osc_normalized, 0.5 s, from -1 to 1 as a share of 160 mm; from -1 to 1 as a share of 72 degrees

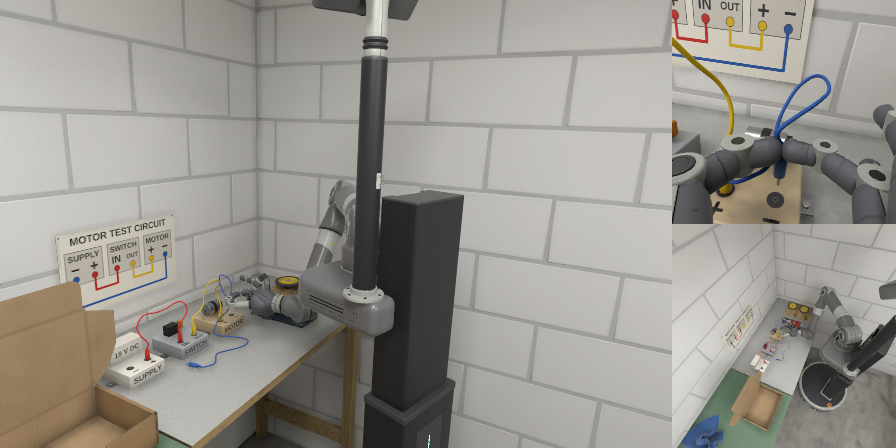R 609 78 970, 91 41 -3, 41 -91 7, 0, tips 0 -14 158, 30 92 177, 0 8 160, -30 91 178. Base. Camera -651 848 1561, 69 -69 -22, -71 -71 3

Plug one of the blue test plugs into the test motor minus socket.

[0.002, 0.001, -0.002, 0.000, 0.000, 0.000, 1.00, 0.000, -0.013, 0.013, 0.000, 0.015, -0.008, 0.000, 0.025, 0.019, 0.000, 0.010, -0.017, 0.000, 0.000, 0.000]
